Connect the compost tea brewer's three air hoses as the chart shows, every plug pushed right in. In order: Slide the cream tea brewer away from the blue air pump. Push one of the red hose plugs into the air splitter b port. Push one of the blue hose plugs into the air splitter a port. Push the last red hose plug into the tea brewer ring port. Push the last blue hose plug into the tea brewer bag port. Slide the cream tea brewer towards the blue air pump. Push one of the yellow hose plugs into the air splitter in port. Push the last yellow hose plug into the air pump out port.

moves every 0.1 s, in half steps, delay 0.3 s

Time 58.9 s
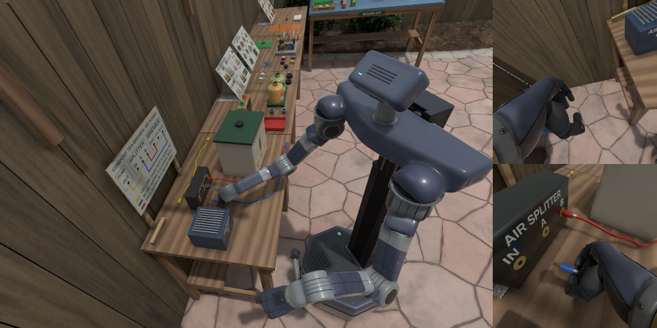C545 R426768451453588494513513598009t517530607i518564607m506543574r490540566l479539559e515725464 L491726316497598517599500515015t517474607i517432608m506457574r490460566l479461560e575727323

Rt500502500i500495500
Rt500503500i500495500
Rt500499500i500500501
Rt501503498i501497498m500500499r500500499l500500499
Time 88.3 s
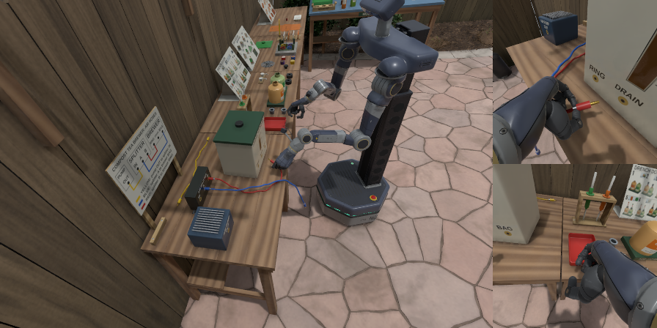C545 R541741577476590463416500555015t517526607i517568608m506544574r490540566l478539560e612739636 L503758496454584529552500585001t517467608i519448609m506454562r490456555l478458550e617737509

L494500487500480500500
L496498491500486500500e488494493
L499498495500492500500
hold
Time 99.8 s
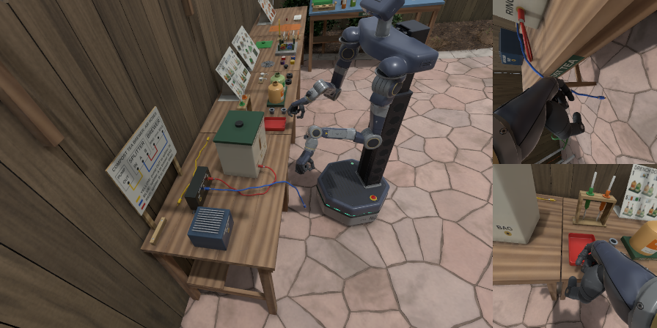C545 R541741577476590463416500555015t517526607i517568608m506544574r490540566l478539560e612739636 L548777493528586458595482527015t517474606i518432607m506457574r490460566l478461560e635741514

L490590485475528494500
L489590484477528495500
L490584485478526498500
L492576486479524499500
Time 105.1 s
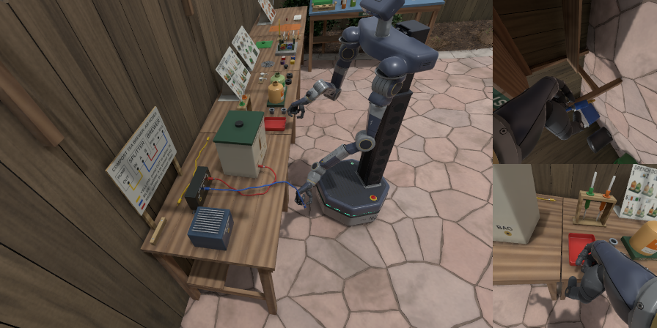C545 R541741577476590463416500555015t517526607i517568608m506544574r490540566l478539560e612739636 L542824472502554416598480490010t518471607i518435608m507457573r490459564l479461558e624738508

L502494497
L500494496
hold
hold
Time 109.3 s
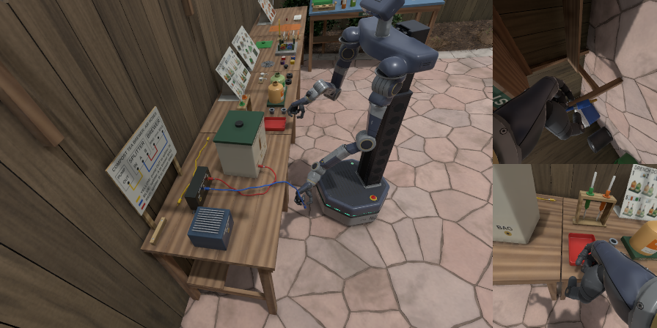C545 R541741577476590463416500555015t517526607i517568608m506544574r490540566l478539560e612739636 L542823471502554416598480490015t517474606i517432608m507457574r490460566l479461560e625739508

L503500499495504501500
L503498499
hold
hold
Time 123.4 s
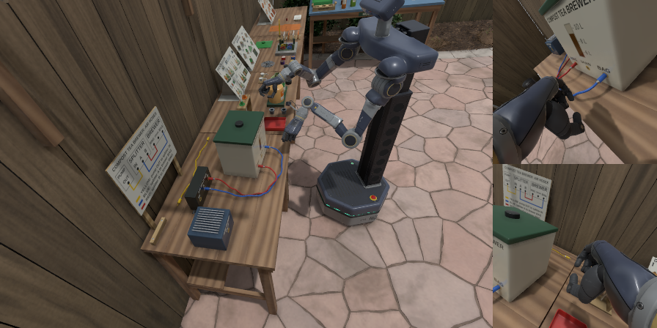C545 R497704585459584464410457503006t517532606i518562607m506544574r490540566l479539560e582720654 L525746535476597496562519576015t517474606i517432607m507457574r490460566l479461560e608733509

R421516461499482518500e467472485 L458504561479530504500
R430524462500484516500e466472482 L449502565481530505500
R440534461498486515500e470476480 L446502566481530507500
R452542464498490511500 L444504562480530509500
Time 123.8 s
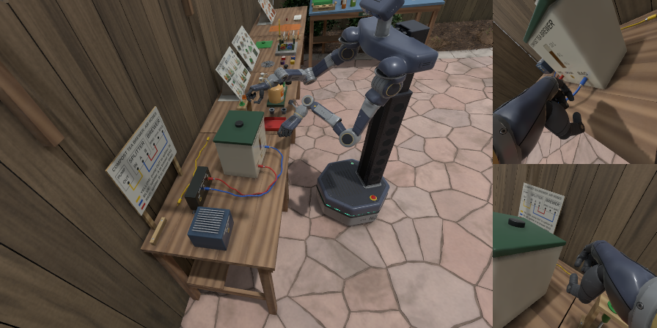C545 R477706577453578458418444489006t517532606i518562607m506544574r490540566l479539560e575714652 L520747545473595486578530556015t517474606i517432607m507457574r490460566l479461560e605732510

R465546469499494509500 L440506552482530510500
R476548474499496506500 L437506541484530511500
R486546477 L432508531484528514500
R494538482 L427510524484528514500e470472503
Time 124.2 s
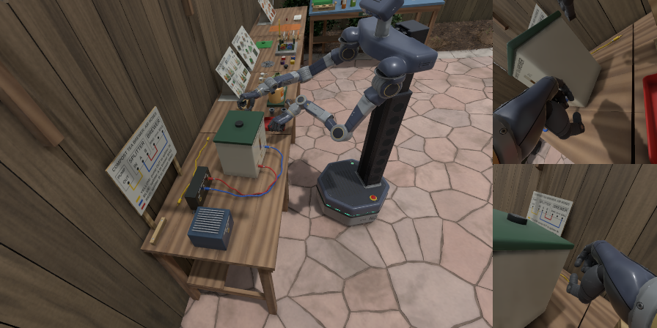C545 R463713569451573453424437482006t517532606i518562607m506544574r490540566l479539560e568708648 L507748559464591478586541531015t517474606i517432607m507457574r490460566l479461560e595726514

R498528487 L423510514485530517500e471470498
R500516493 L424510505487530518500
R503508495 L429512501491526515500
L437510499493522515500
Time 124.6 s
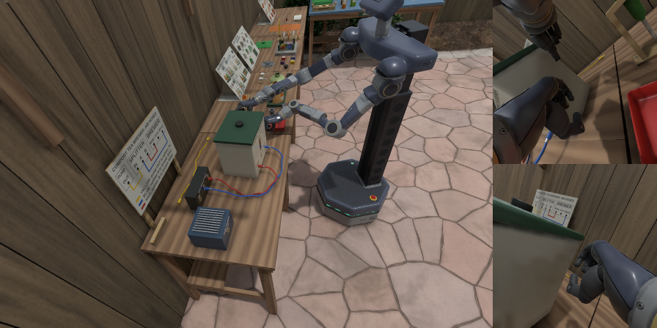C545 R460722565450572452426436481006t517532606i518562607m506544574r490540566l479539560e566708643 L490750566451584476585552506015t517474606i517432607m507457574r490460566l479461560e588720516

L449508499494518513500
R503498499 L461506499497516510500
L473502498499510509500
L485500498501506505500
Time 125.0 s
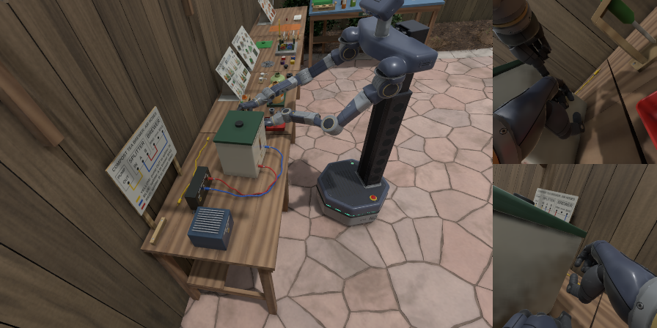C545 R459724564450572452426436481006t517532606i518562607m506544574r490540566l479539560e566708642 L474753566438576479578561486015t517474606i517432607m507457574r490460566l479461560e583715518

L494498499501504503500
hold
hold
hold
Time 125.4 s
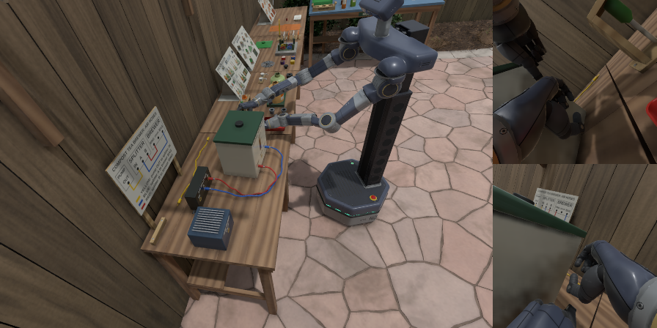C545 R459724564450572452426436481006t517532606i518562607m506544574r490540566l479539560e566708642 L468753567433572483574564479015t517474606i517432607m507457574r490460566l479461560e580712520

hold
R504498498
L504498498
R505498496
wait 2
R503502495 L503502495
R501508491 L501508491
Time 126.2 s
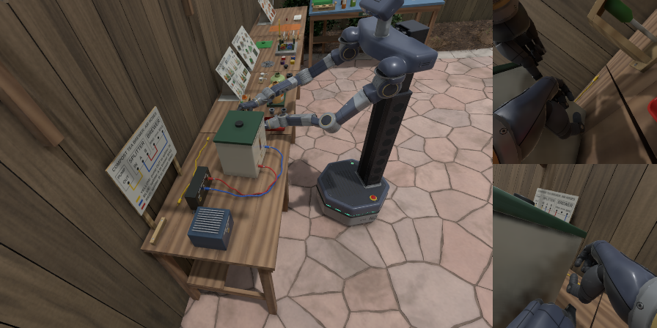C545 R459724564450572452426436481006t517532606i518562607m506544574r490540566l479539560e566709642 L468754567433572483574564479015t517474606i517432607m507457574r490460566l479461560e580712520

R498514485 L498514485
R497514482 L497512482
R499508486 L499508483
R501502487 L501502487
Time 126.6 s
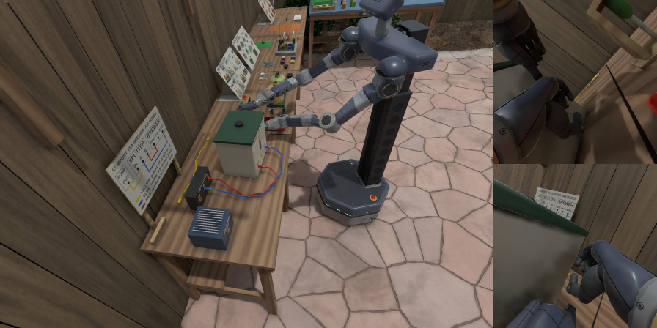C545 R459725563450572452426436481006t517532606i518562607m506544574r490540566l479539560e566709641 L468755565433572483574564479015t517474606i517432607m507457574r490460566l479461560e580712520

R501498482 L503498480
R502498473 L501498468
R504498470 L500500458
R505500461 L499500452
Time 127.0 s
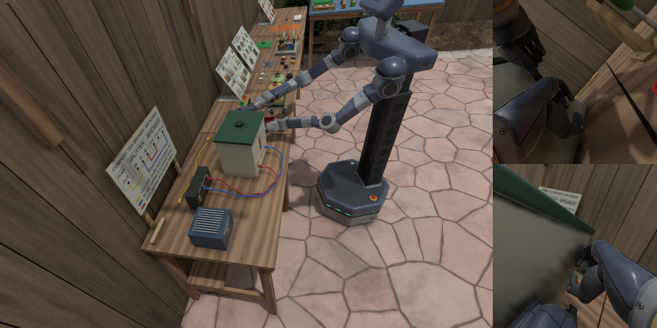C545 R458727560450572452426436481006t517532606i518562607m506544574r490540566l479539560e566709637 L467757563433572483574564479015t517474606i517432607m507457574r490460566l479461560e580712519

R505500454i499502502 L497500444
R505500445i499503503 L496500437
R507502439504494500500i499504504 L494500433l498500501
R510504434i498507504 L491500429509492501500r500499500l496500501
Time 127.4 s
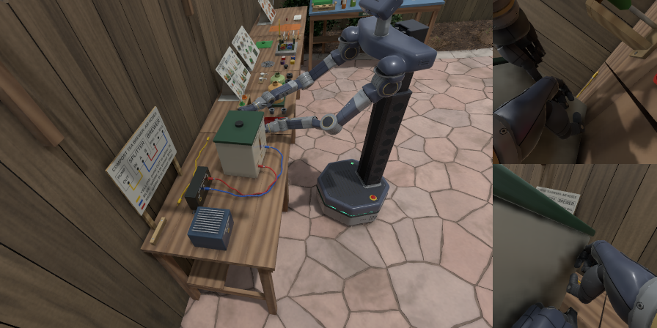C545 R458727559449571452425435484004t517532606i518559605m506544574r490540566l479539560e566711633 L468757562432572483573564476015t517474606i517432607m507457574r491460566l481461559e581713516

R509504428i498508505 L492498425
R511504425i498509505 L493498423
R510504422i498510506 L490498424
R511504420510490499500i498511506 L489498421512490500500r501500500l496501501
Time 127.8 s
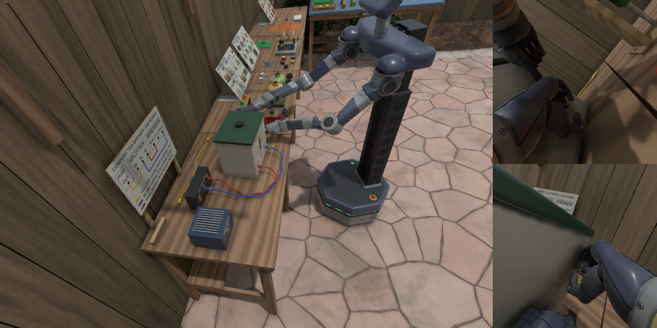C545 R457726558448570451425435486003t517532606i519557605m506544574r490540566l479539560e567712629 L468757560432571482573563474015t517474607i517432607m507457574r491460566l480461559e582714514

R510502417i498512506 L491498419e501496475
R511502413i498513506 L490498417r502500500l496501501
R512504411510488499500i497514506 L491498415
R513504410i497515507 L490498412r503500499l496501500
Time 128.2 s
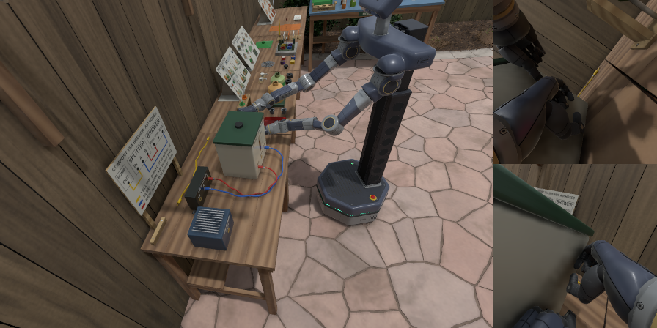C545 R456726556447570451425435487003t517532606i519557606m506544574r490540566l479539560e567712625 L468757558432571481573562473015t517474607i517432607m507457574r491460567l478461560e582714512

R514506408 L491500410l497500500
R514506408i498514507 L492502409r504500499l496500500
R513506405i498514506 L492502406518488501500
R513508405 L493504404l496501500
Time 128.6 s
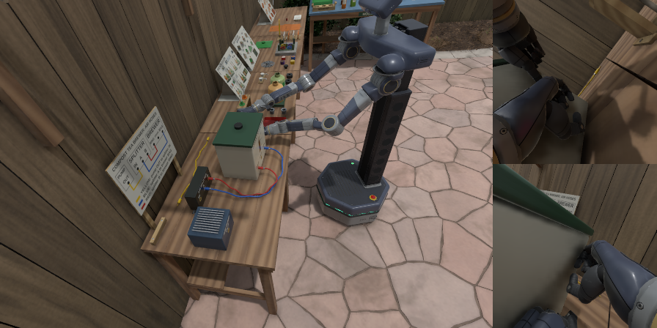C545 R456726553447569450426434488005t517532606i518560607m506544574r490540566l479539560e566710622 L467756555432571481573562471015t517474607i517432607m507457574r492459567l477461561e582713509

R514508403i498514506 L492504402r504501498l496501500
R514510403514488497500 L492506402r504501497l495501500
R513510402 L493506400520488503500
R513510402 L493508400l494501501
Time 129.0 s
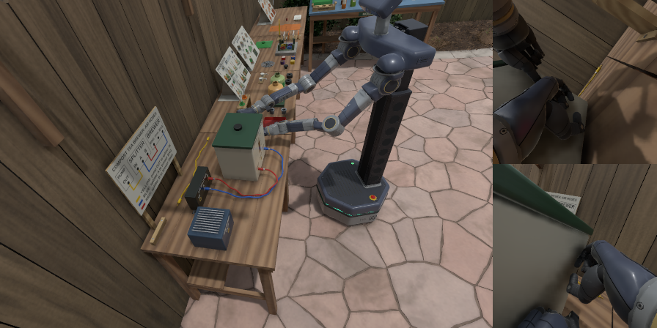C545 R455726551447568450426434488006t517532606i518561607m506544574r490540566l479539560e566710618 L467756553432571480573562471015t517474607i517432607m507457574r492459568l475461560e582713508

R514512408514488497500i498513507 L493510404520488503500r504501496
L494510410
Lr503501496
R516510421i498513507
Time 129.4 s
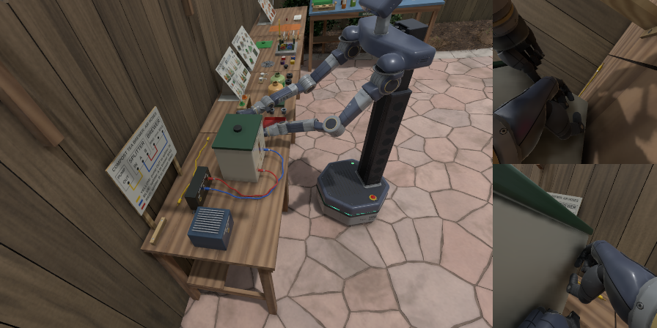C545 R455725548447568450426434488006t517532606i518562607m506544574r490540566l479539560e566708615 L466755550432571480573562471015t517474607i517432607m507457574r493459568l475462560e582713507

R500504481503500499500 L498504487503500499500l493500501 B500500500
Lr502501497
Lr503500499
Ri499508503 L503494488r504500501
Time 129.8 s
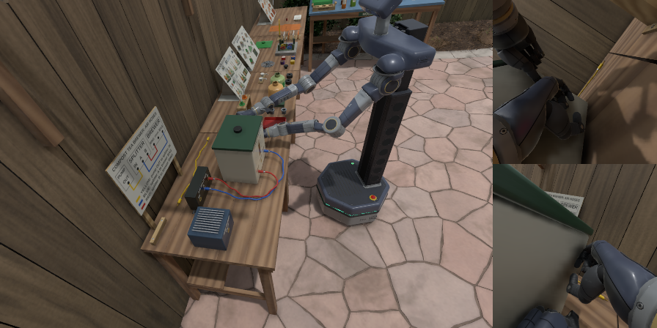C545 R455726547447568450426434488005t517532606i518561609m506544574r490540566l479539560e566708614 L466757549433571479574561471015t517474607i517432607m507457574r493459566l475463560e583713506

Ll494499502
Ri500505502 L503494480
R508494463i500505501 L503496469
R509496451i500504501 L503496457
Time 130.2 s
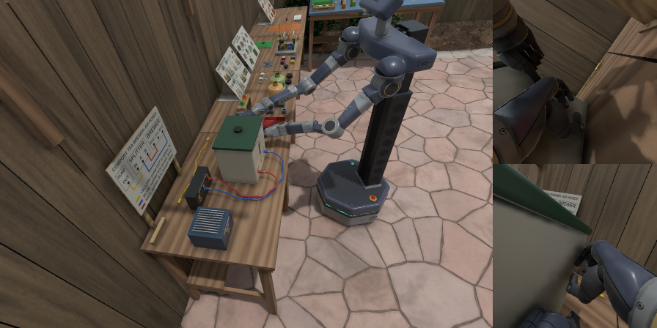C545 R454727547446568450426434490008t517532606i517566611m506544574r490540566l479539560e567710616 L466757549433572479574560470015t517474607i517432607m507457574r495460566l473464559e582713508

R509496442i500504501 L502496447l494498503
R511496436i500503501 L499498441
R512496430 L500498434
R515496425504494500500i500503501 L501498428
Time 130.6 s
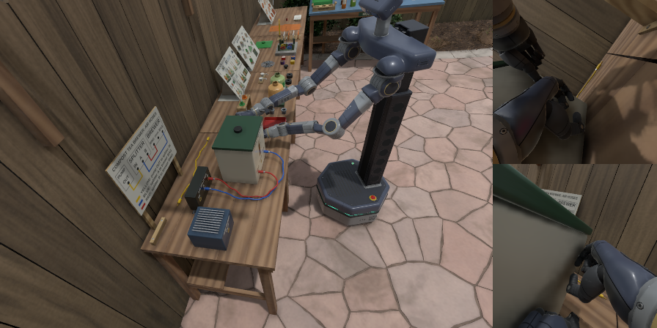C545 R453727547446568451425434491007t517532606i517565610m506544574r490540566l479539560e567710614 L466757549433572481574560469015t517474607i517432607m507457574r495460567l473463559e582713507

R518496424 L500496427508496502500l493498504
R520496425i500504503 L501496428
R521496424509492501500 L502496427l492498504
R522496422i500503503 L501496426
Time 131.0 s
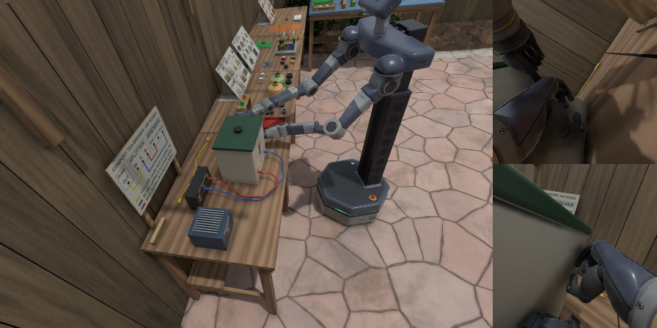C545 R453727546445567450425434494006t517532606i518563607m506544574r490540566l479539560e568709609 L466757548433571480573560466015t517474607i517432607m507457574r495460567l474463559e583714505

R523496420509492501500 L502496424
R522496417i500502504 L503496422
R522496417509492501500 L504496420512494503500r503501498l492497504
R523496416 L502498419
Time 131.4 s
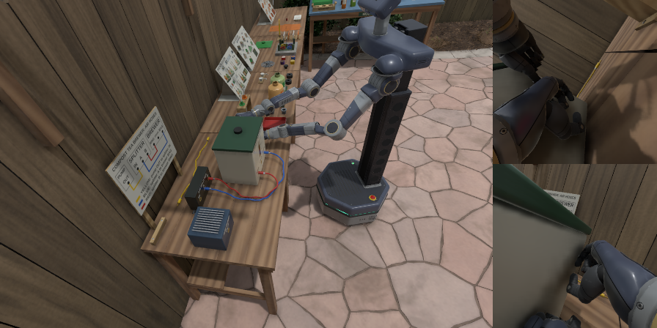C545 R453727545444567451425434495007t517532606i518564607m506544574r490540566l479539560e571710604 L467757546433571480573559465015t517474607i517432607m507457574r495459568l474463560e584715502

Ri500502504 L502496424515494502500r502501497
L500496427515494502500r501501497
Lr501501496
Ri500501503 Lr504501497
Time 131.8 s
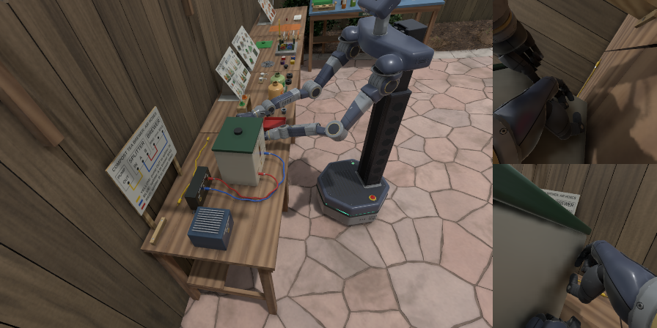C545 R454727543444567452425434496006t517532606i518563608m506544574r490540566l479539560e572710600 L467757544432571480572559464015t517474607i517432607m507457574r495459569l474463560e585715501

R502500485502500501500 L502500489502500501500r505501498l492498505 B500500500
hold
hold
Ri500502501 L501496487
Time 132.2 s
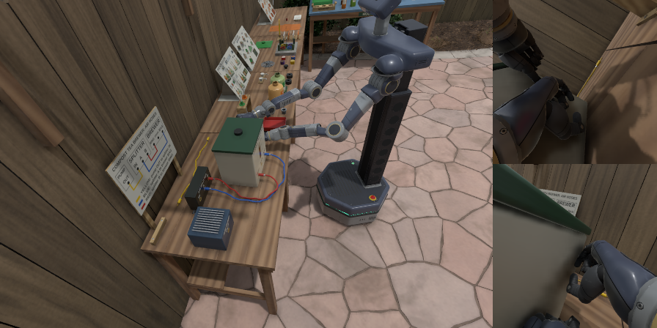C545 R454727542444567451425434496006t517532606i518563609m506544574r490540566l479539560e572709600 L468757543433571479573558464015t517474607i517432607m507457574r494459568l474462560e586715500

hold
Rt500497500i500504500 Ll494497504
R506496490t500494501i500508500 L503494488
R505492499i500508500 L502492497
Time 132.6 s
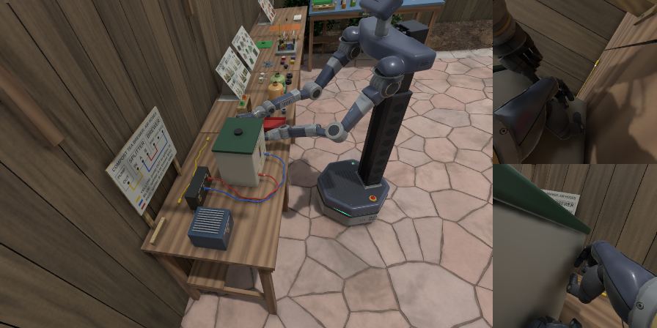C545 R454727542443567452425434497006t517532606i518562609m506544574r490540566l479539560e572711601 L468758543433571479572558463015t517474607i517432607m507457574r495459568l473463560e585715502

R505486515t500497500i500507500 L501488510
R506478529502500501500i500506500 L504482524l494497504
R512476545501504498500i500501500 L511478535504500498500r504500499
R519468554501506498500i500497500 L520478540503500495500l497498501
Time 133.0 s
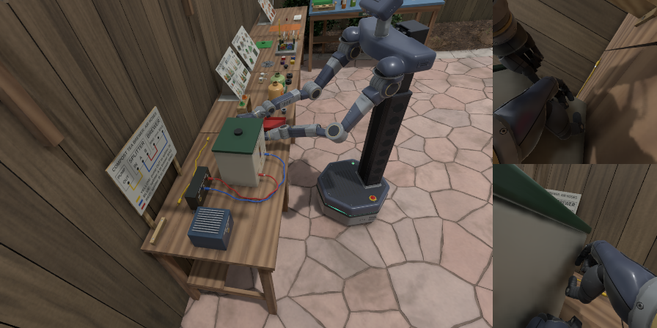C545 R454727542444567452425434495014t517527607i518568608m506544574r490540566l479539560e572711603 L468757544433571480573559464015t517474607i517432607m507457574r495460568l472463560e585715502

R530462555503510499500 L535478531502500492500l498499500
R539456554504516498500i500497499 L551480517505500489500e510500471
R552448550505522496500 L565480497508498484500e518500455
R559442550505526496500 L579480485511498478500r503500500e530504446
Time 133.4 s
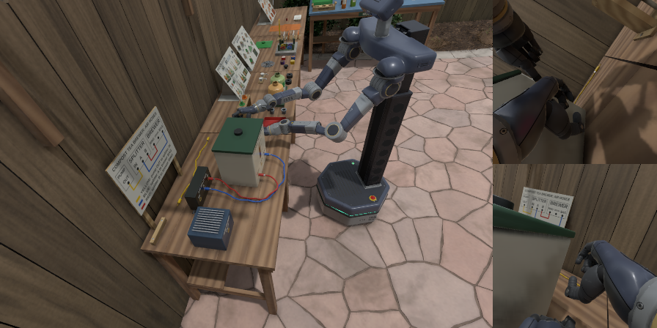C545 R457720554442568456424435498015t517526606i518569608m506544574r490540566l479539560e576719611 L472753552435574481575557466015t517474607i517432607m507457574r495460567l471462559e585715502

R562440552503530495500 L590480480513498475500e539506444
R564438553504532493500 L593480474513496475500e540504445
R562440547504530493500 L591482469513496475500r503499499
R560444544504530493500 L589482465516494474500r503499500
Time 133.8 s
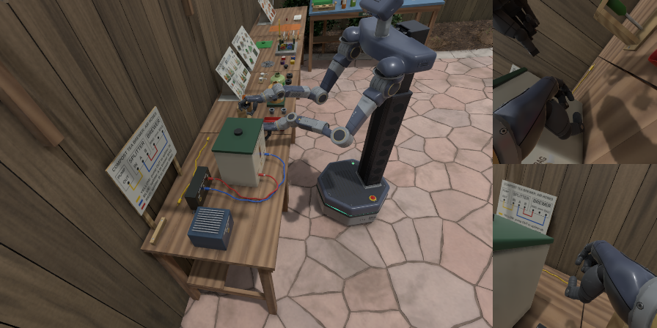C545 R468709565438571467423437509014t517526606i518567607m506544574r490540566l479539560e584724608 L486749551445582486582549470015t517474607i517432607m507457574r495461567l471462558e589716494

R556446539504532493500 L586480459517492473500r503499499
R555448533504534493500 L580478453518490474500r503499500e548496456
R554450530502534492500 L577478446518488474500e549494457
R552452527502534492500 L574478440520488475500e554496461
